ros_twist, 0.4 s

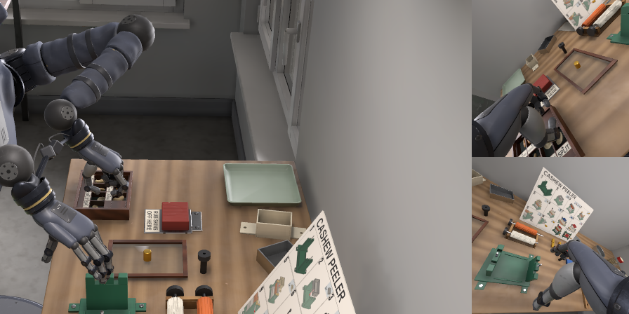R 503 -404 215, 0 0 -100, 100 0 0, 96, tips 15 -12 123, 21 106 124, 4 106 125, -13 107 122, -28 104 102. L 393 13 78, 0 0 -100, -100 -10 0, 13, tips 18 -27 106, 18 -66 108, 6 -44 74, -10 -40 66, -21 -39 60. Base. Camera 988 -1451 1121, -17 85 -51, 97 23 6

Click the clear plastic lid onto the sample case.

right_twist: {linear: {x: 0.000, y: 0.000, z: 0.000}, angular: {x: 0.00, y: 0.00, z: 0.00}}
right_gripper: {position: 0.096}
right_thumb: {thumb_x: 0.000, thumb_y: 0.000, thumb_z: 0.000}
right_index: {index_x: 0.000, index_y: 0.000, index_z: 0.000}
right_middle: {middle_x: 0.000, middle_y: 0.000, middle_z: 0.000}
right_ring: {ring_x: 0.000, ring_y: 0.000, ring_z: 0.000}
right_little: {little_x: 0.000, little_y: 0.000, little_z: 0.000}
left_twist: {linear: {x: 0.000, y: 0.000, z: 0.000}, angular: {x: 0.00, y: 0.00, z: 0.00}}
left_gripper: {position: 0.019}
left_thumb: {thumb_x: 0.000, thumb_y: 0.018, thumb_z: 0.017}
left_index: {index_x: -0.001, index_y: -0.023, index_z: 0.024}
left_middle: {middle_x: -0.001, middle_y: -0.002, middle_z: 0.027}
left_ring: {ring_x: 0.000, ring_y: 0.000, ring_z: 0.000}
left_little: {little_x: 0.000, little_y: 0.000, little_z: 0.000}
cmd_vel: {linear: {x: 0.000, y: 0.000}, angular: {z: 0.000}}
